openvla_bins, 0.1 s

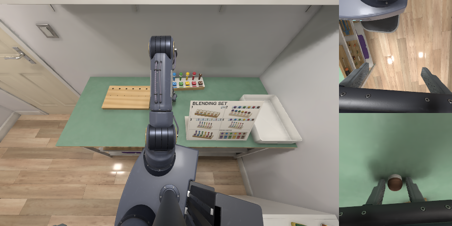R 8 -110 954, 10 15 98, -96 -24 13, 43. L -351 405 319, 0 50 87, -26 84 -48, 110. Base. Head -75 60. Camera 1588, 0 -50 -87

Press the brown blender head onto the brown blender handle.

128 128 128 127 128 127 47 128 128 128 128 128 128 255 128 128 128 128 128
